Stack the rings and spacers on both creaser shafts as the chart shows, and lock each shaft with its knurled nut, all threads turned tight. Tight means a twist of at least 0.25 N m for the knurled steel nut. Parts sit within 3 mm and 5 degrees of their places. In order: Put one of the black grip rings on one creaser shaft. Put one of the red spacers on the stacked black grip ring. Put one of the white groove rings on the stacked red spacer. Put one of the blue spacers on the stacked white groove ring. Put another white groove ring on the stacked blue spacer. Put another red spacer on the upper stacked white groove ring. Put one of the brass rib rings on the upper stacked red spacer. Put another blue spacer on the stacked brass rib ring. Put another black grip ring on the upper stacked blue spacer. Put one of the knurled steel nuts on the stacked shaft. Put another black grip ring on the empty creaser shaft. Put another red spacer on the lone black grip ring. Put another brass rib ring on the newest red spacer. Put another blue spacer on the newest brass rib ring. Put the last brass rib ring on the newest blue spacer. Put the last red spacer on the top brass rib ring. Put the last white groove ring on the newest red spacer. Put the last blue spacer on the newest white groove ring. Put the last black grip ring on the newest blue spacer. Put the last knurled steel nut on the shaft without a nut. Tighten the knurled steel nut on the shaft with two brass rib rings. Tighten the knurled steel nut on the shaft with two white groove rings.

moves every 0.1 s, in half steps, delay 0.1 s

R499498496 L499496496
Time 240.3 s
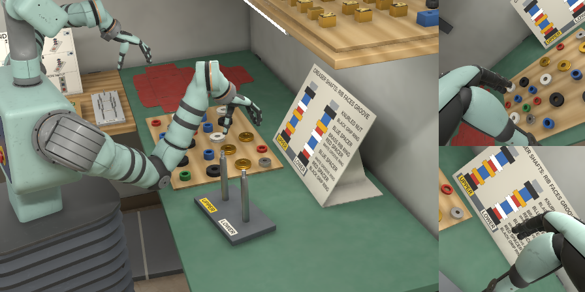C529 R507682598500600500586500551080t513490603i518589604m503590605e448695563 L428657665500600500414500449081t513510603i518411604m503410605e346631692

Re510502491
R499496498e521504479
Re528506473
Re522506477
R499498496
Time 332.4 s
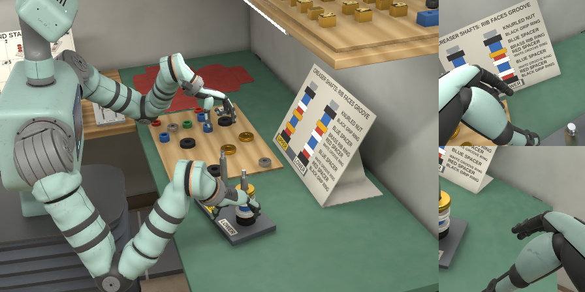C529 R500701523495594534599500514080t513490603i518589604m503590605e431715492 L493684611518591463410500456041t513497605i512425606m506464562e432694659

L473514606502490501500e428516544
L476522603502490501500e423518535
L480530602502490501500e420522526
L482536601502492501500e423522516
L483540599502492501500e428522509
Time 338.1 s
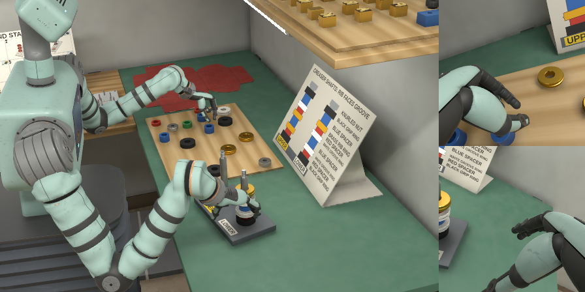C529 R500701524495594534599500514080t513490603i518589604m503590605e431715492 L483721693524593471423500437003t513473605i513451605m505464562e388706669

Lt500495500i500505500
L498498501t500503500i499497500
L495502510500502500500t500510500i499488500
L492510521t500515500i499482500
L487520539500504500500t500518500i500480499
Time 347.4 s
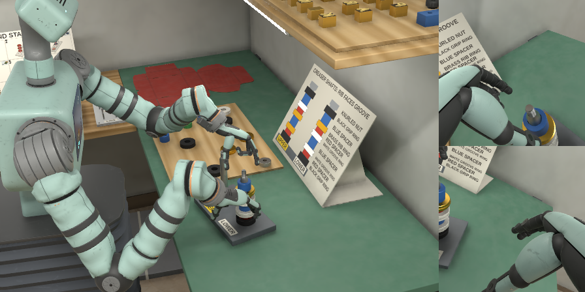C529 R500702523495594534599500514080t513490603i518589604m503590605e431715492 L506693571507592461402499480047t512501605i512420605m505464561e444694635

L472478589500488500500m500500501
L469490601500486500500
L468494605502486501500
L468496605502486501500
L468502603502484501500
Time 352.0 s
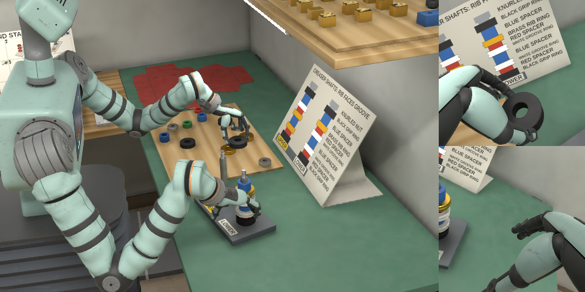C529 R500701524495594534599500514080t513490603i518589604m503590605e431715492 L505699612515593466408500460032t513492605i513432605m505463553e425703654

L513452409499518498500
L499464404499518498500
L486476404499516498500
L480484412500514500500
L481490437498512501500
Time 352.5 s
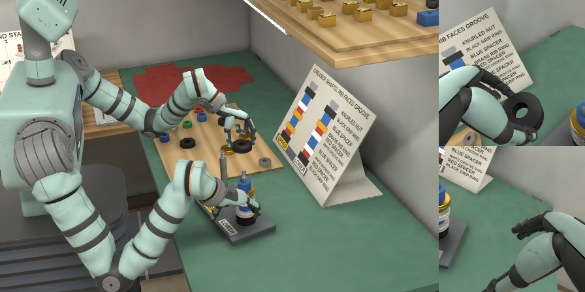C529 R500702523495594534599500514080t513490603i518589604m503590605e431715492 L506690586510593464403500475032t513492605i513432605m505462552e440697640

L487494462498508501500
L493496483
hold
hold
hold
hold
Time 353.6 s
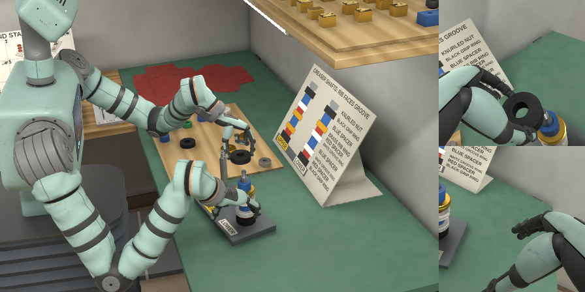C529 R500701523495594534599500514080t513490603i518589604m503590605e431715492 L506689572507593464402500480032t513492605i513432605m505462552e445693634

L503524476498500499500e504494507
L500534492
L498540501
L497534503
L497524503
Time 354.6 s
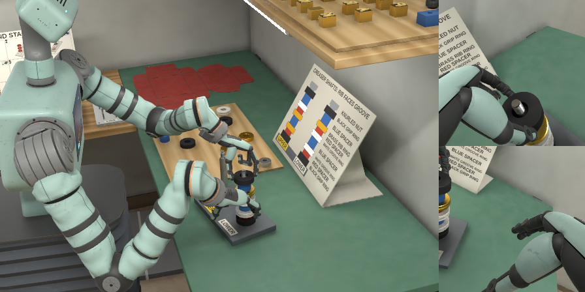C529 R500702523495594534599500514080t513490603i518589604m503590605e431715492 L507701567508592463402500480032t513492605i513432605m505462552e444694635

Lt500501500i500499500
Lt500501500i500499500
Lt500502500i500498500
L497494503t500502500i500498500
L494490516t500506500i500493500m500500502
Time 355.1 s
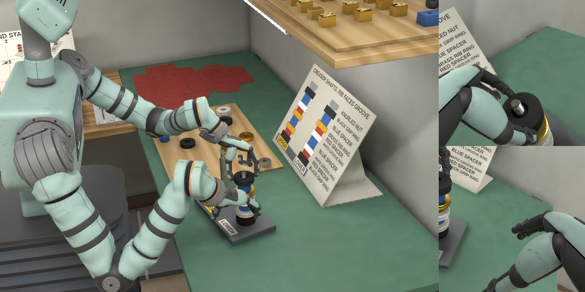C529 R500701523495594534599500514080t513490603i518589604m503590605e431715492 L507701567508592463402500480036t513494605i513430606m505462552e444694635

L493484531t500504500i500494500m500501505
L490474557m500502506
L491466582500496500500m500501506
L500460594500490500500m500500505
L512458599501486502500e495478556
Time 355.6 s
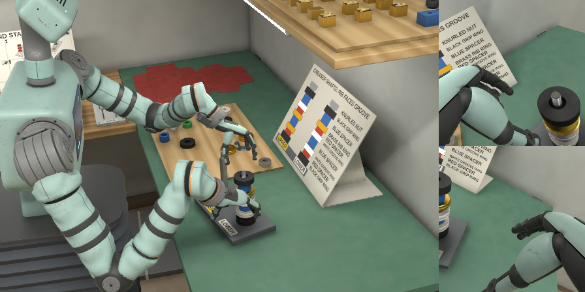C529 R500701523495594534599500514080t513490603i518589604m503590605e431715492 L506695582509592463403500477042t513498605i513424606m505464559e441694643

L519460599502484501500
L520468598502482499500m500500501
L524490597500482500500
L526514597500482500500
L526540588502482499500
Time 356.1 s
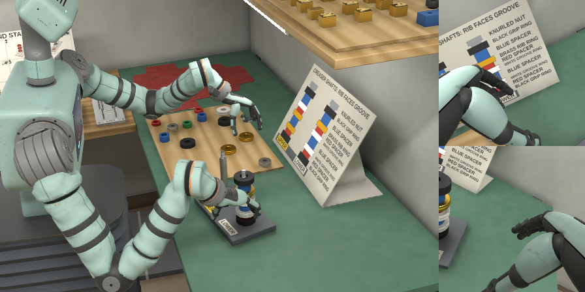C529 R500701523495594534599500514080t513490603i518589604m503590605e431715492 L512689609514592465407499462042t513499605i513424606m505464562e438689657

L525562578502482499500
L525572572501482498500
L524576568501482498500
L522576567500482500500
L523578564500484500500
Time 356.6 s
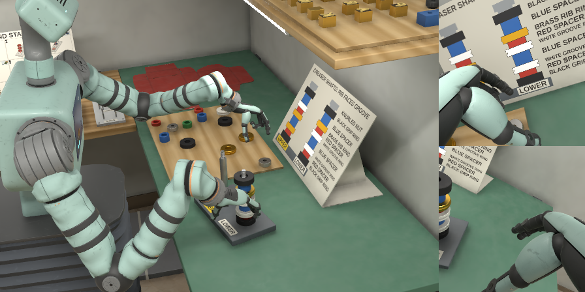C529 R500701524495594534599500514080t513490603i518589604m503590605e431715492 L520708631520593468415500447042t513499605i513424606m505464562e429693664

L520578555502486499500
L514576542502488499500
L509560522499492498500
L502538508
L498518501
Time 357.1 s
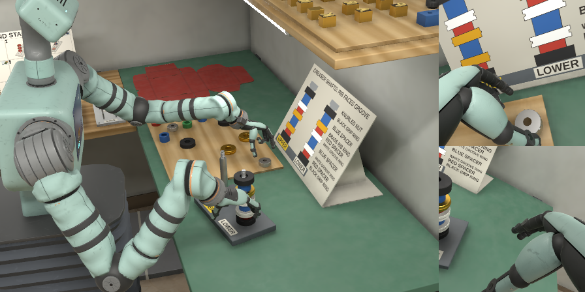C529 R500701524495594534599500514080t513490603i518589604m503590605e431715492 L525728643523593470421500439042t513499605i513424606m505464562e425697663

L497502497502500499500
hold
hold
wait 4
L499498498
hold
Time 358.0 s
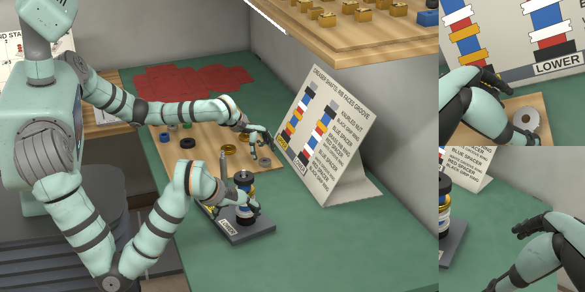C529 R500701524495594534599500514080t513490603i518589604m503590605e431715492 L525729643523593471421500438042t513499605i513424606m505464562e425698663

hold
hold
L498504499t500497500i500504500
L496514499
L496520499t500497500i500504500
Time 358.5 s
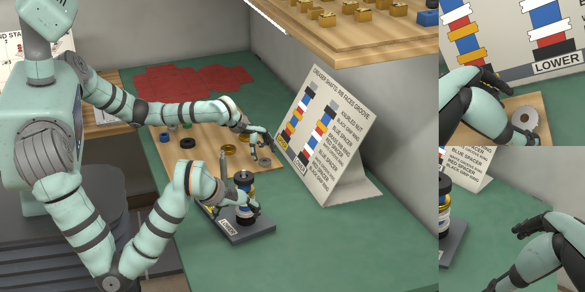C529 R500701524495594534599500514080t513490603i518589604m503590605e431715492 L525731642523593471421500438040t513497605i513425606m505464562e425698662

L498522499t500497500i500504500
L498520501t500497500i500504500
L498514501t500497500i500504500
L498506501t500497500i500504500
L498502501t500497500i500504500
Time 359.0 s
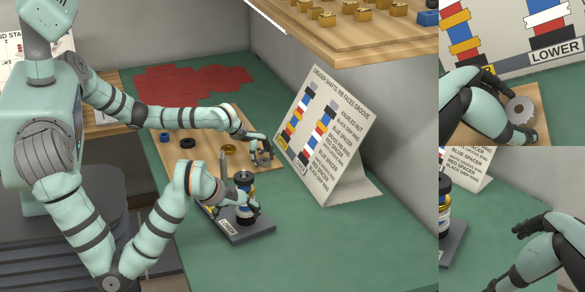C529 R500701524495594534599500514080t513490603i518589604m503590605e431715492 L525736642523593471421500439033t513493605i513431606m505464562e424699661

Lt500497500i500505500
Lt500497500i500505500
Lt500496500i500505500
Lt500496500i500506500
Lt500496500i500500499
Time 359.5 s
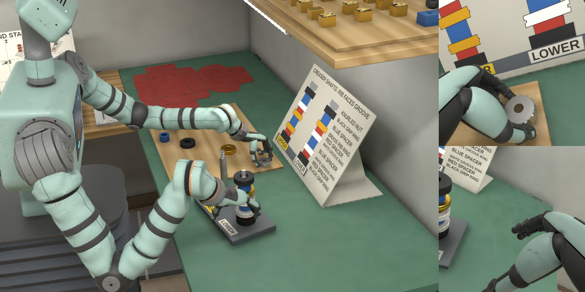C529 R500701524495594534599500514080t513490603i518589604m503590605e431715492 L525737643523593471421500438025t513489605i513437606m505464562e424699661

Lt500495500i500499500
Lt500493499i500508498
Lt501486497i502518496m500500498
Lt501481495i503524493m500500497
L498494499i503522494
L498480499t502479496m500500497
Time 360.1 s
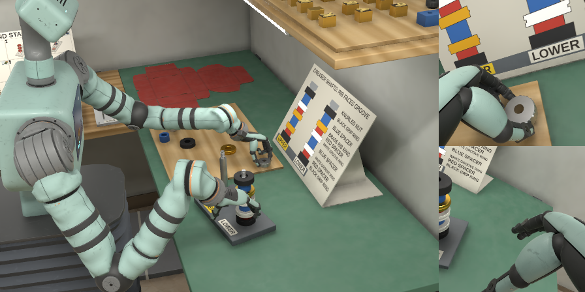C529 R500701524495594534599500514080t513490603i518589604m503590605e431715492 L525737643523593471421500438022t513486604i513440605m505464560e424699661

L497464497
L495442485500502500500m500500497e509486510
L493426469500504500500
L488428443500508500500
L481438420498512501500t502479495m500500497
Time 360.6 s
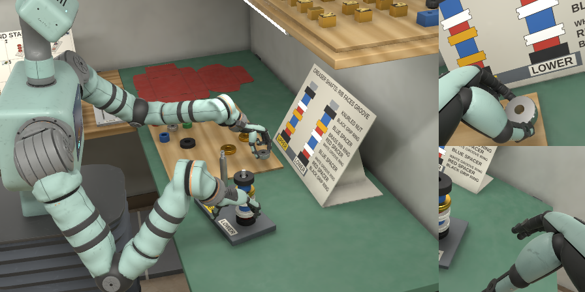C529 R500701524495594534599500514080t513490603i518589604m503590605e431715492 L524726639523593471420501440021t513486605i513441605m505464556e425697662

L479444408498514501500
L479446406500514500500
L478446404500514500500
L479446406500514500500m500499499e533494463
L477446407500514500500e534490461
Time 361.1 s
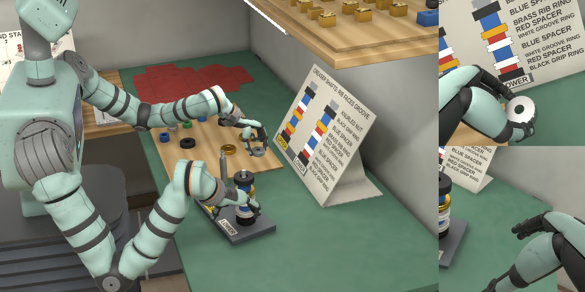C529 R500701524495594534599500514080t513490603i518589604m503590605e431715492 L519711615519593468414500450021t513486605i513441605m505464554e431698654

L475446407500514500500e535492454
L472446410500516500500
L464448413498516501500
L457450419498514501500
L456454429500512500500
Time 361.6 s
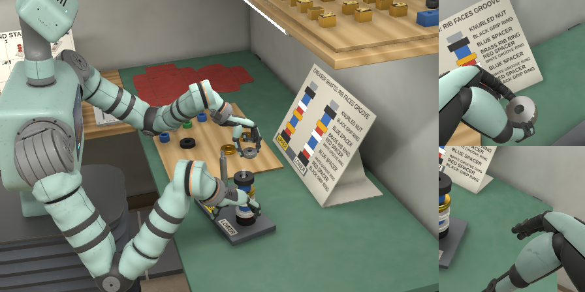C529 R500702523495594534599500514080t513490603i518589604m503590605e431715492 L511697589515593465407500462022t513486604i513441605m505463553e439697641

L464464450500508500500e519486478
L476476469500506500500e520478503
L488488489e512484507
L496494499
hold
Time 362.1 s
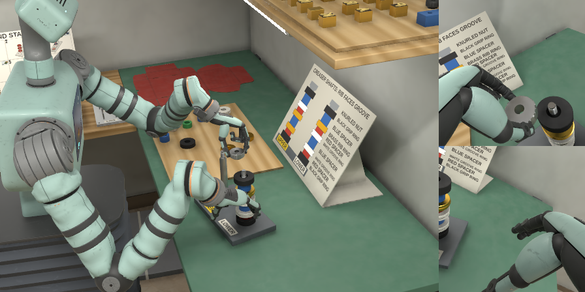C529 R500702523495594534599500514080t513490603i518589604m503590605e431715492 L503689577512593465405501469022t513486604i513441605m505463553e444694636

hold
hold
hold
L497498503
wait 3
L503496489
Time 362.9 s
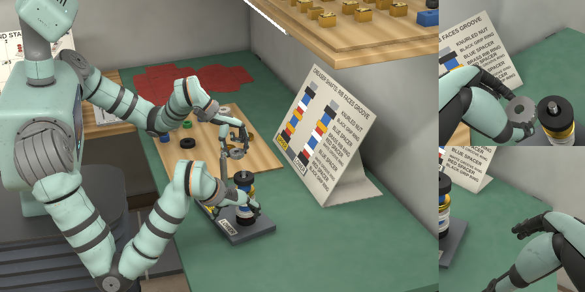C529 R500701523495594534599500514080t513490603i518589604m503590605e431715492 L503689577512593465405501469022t513486604i513441605m505463553e444694636

L509498472
L513500461e524474491
L516502456e527466494
L510510470e514484492
L502514487e501500498
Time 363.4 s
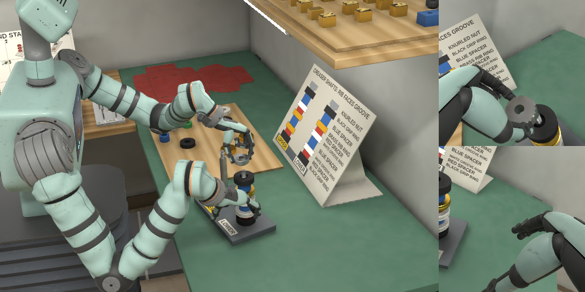C529 R500702523495594534599500514080t513490603i518589604m503590605e431715492 L507690569512593465405501469022t513486604i513441605m505463553e448689633

L499512498
L499504502
L497500503
L494500502
hold
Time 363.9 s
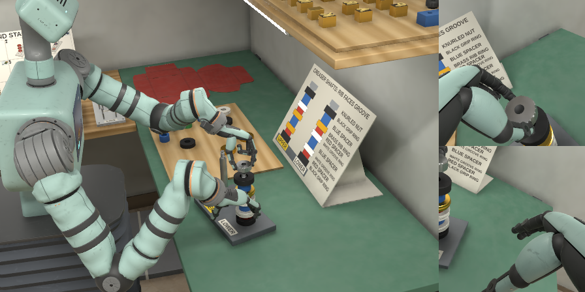C529 R500701523495594534599500514080t513490603i518589604m503590605e431715492 L507694567512593465405501469022t513486604i513441605m505463553e448690633

L496498499
L497498497
L499498498
L498502501
L497504503
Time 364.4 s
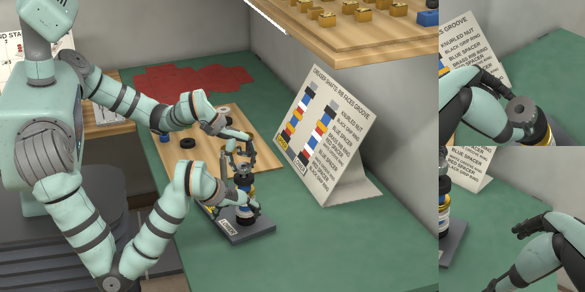C529 R500702523495594534599500514080t513490603i518589604m503590605e431715492 L507694567512593465405501469022t513486604i513441605m505463553e448690633

L497502503
hold
hold
hold
L498498501t500489499i501511498
L498500501t500499500i500501500
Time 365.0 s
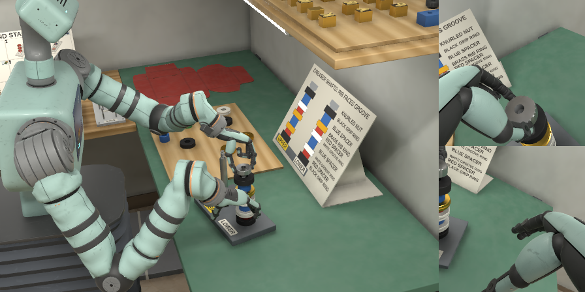C529 R500702523495594534599500514080t513490603i518589604m503590605e431715492 L507696567512593465405501469022t513486604i513441605m505463553e447690633

Lt500501500i500499500
Lt500501500i500499500
L496496501t500502500i500498500
L497494503t500503500i500498500
L494490514t500507500i500490500m500501504
L488484531t500511500i500486500m500500505
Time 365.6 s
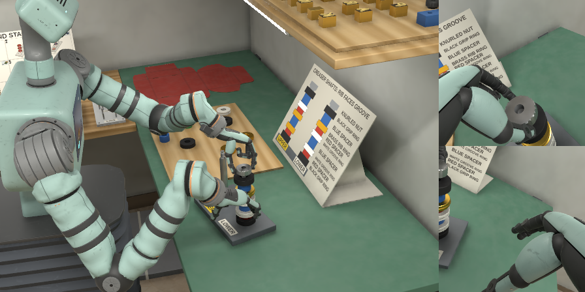C529 R500702523495594534599500514080t513490603i518589604m503590605e431715492 L507696567512593465405501469027t513489605i513437606m505463553e447691633

L478480559t500513500i500484500m500500505
L467476580500502500500t500508500m500500505
L459478593500506500500m500500505e466504577
L453482597501510502500
L452486598501512502500
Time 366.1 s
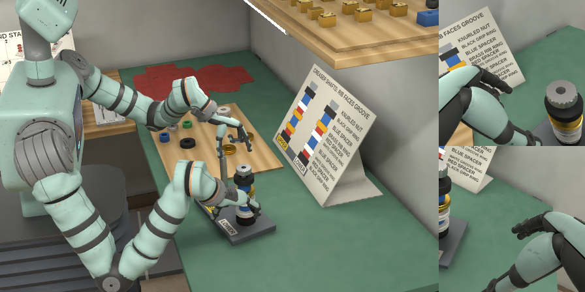C529 R500701523495594534599500514080t513490603i518589604m503590605e431715492 L501691584512593464404501471048t513502605i512419606m505463560e441693647

L452490598501512502500
L452496598501512502500
L452502600500512500500e416508570
L454512599500512500500e406514557
L458522598501510502500e401512546
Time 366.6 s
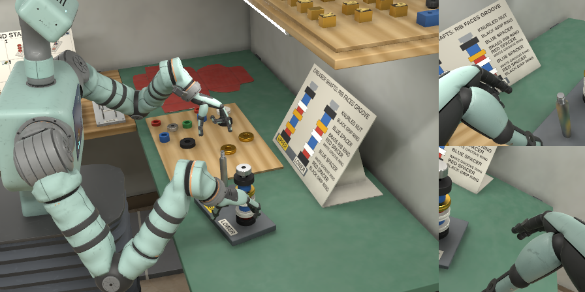C529 R500701524495594534599500514080t513490603i518589604m503590605e431715492 L488690611507593463402501482049t513502605i512419606m505463562e422694669

L461530595501510502500e399514534
L463538594502512499500e402516520
L464544592502512499500e409516508
L466544591502510499500e419512501
L468544589501510502500e430508497
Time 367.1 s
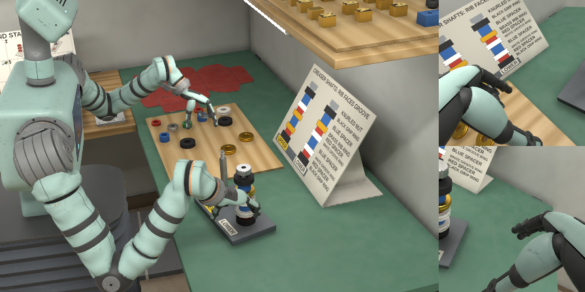C529 R500701524495594534599500514080t513490603i518589604m503590605e431715492 L477699638503593462400500493049t513502605i512419606m505463562e394698677

L466546589501512502500e442506494
L466546589502512499500e450504494
L468546589502512499500e461502495
L468544589502512501500e472500498
L467546587502510501500e481500499
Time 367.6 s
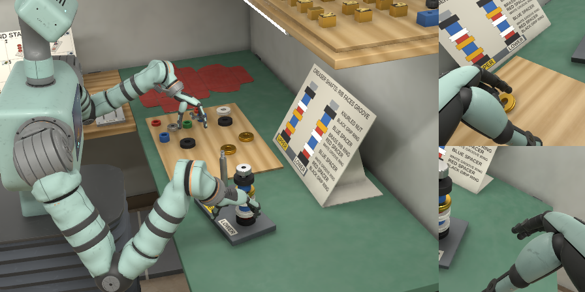C529 R500701524495594534599500514080t513490603i518589604m503590605e431715492 L468713664499592462400500504049t513502605i512419606m505463562e378700676

L472550575502508499500e491504496
L477552557502508499500e500508492
L486544531
L495532510
L498516501
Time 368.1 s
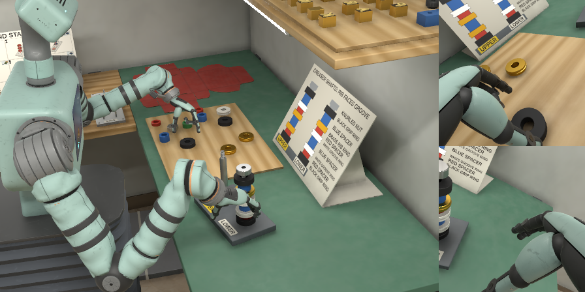C529 R500701524495594534599500514080t513490603i518589604m503590605e432715492 L461727682496592462401501512049t513502605i512419606m505463562e375701674

hold
hold
hold
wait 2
L499496496
hold
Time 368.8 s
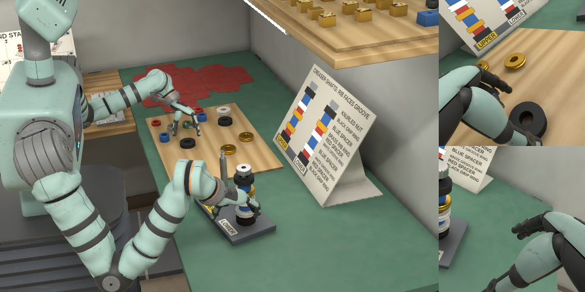C529 R500701524495594534599500514080t513490603i518589604m503590605e432715492 L461729682496593463401500512049t513502605i512419606m505463562e376702673

L499496496
hold
hold
hold
L500510500t500496500i500503500
L500522500
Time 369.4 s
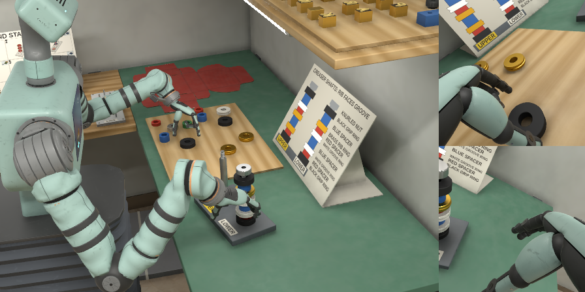C529 R500701524495594534599500514080t513490603i518589604m503590605e432715492 L461730682496593463401500512049t513502605i512419606m505463562e375702673

L499524498i500503500
L499524498t500497500i500503500
L499518498t500497500
L499508498t500497500i500502500
L498502499t500497500i500502500
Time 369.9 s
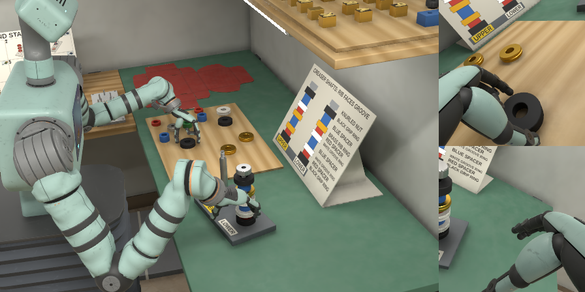C529 R500701524495594534599500514080t513490603i518589604m503590605e432715492 L462737682496593463401500512041t513497605i513424606m505463562e376705671

L498498499i500502500
Lt500497500i500502500
Li500502500
Lt500498500i500502500
Lt500497500i500502500
Li500503500
Lt500497500
Lt500501500i500498500
L499494498t500495500i500504500m500500499
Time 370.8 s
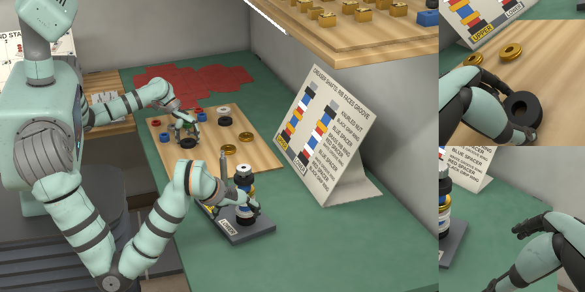C529 R500701524495594534599500514080t513490603i518589604m503590605e432715492 L462737682496593463401500512033t512492605i513428606m505463562e376705670

L499482498t501488499i501511499m500500497
L499466496t501484498i501516498
L502446485m500500497e500488513
L508430471500498500500t501482497i501517498m500500497e500486515
L519434444500492500500e503490512
